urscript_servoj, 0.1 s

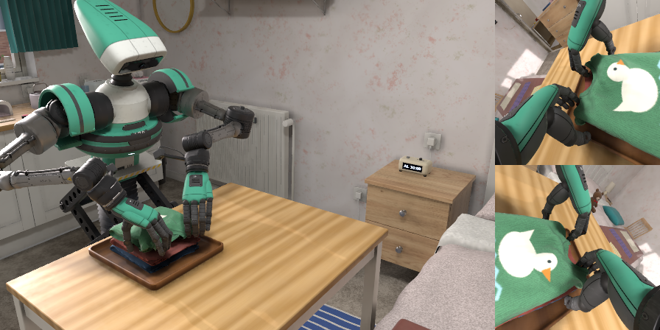R joints 47 70 -32 107 85 -62 -17, 530 -286 63, 0 0 -100, 74 67 0, 63, tips 15 8 124, 21 86 125, 4 86 125, -12 86 122, -28 88 109. L joints 89 11 -80 87 59 -62 31, 537 -144 66, -1 -2 -100, -69 72 0, 64, tips 15 -7 125, 21 -86 126, 4 -85 125, -12 -86 122, -27 -86 110. Torso joints 171. Base. Camera 1339 -851 604, -61 71 -33, 76 65 -2
servoj([0.8195, 1.2161, -0.5652, 1.8639, 1.4873, -1.0868, -0.2990]) # right
rq_move(87) # right
set_thumb([0.015, 0.008, 0.124]) # right
set_index([0.021, 0.086, 0.125]) # right
set_middle([0.004, 0.086, 0.125]) # right
set_ring([-0.012, 0.086, 0.122]) # right
set_little([-0.028, 0.088, 0.109]) # right
servoj([1.5460, 0.1980, -1.4046, 1.5103, 1.0256, -1.0881, 0.5394]) # left
rq_move(85) # left
set_thumb([0.015, -0.007, 0.125]) # left
set_index([0.021, -0.086, 0.126]) # left
set_middle([0.004, -0.085, 0.125]) # left
set_ring([-0.012, -0.086, 0.122]) # left
set_little([-0.027, -0.086, 0.110]) # left
set_torso([0.171])
set_base([0.000, 0.000, 0.0000])

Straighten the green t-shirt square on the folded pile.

servoj([0.8221, 1.2132, -0.5656, 1.8592, 1.4873, -1.0897, -0.3022]) # right
set_thumb([0.015, 0.007, 0.124]) # right
set_index([0.020, 0.086, 0.125]) # right
servoj([1.5467, 0.1980, -1.4033, 1.5079, 1.0273, -1.0877, 0.5361]) # left
rq_move(89) # left
set_thumb([0.015, -0.008, 0.124]) # left
set_little([-0.028, -0.089, 0.109]) # left
set_base([0.000, 0.000, -0.0001])
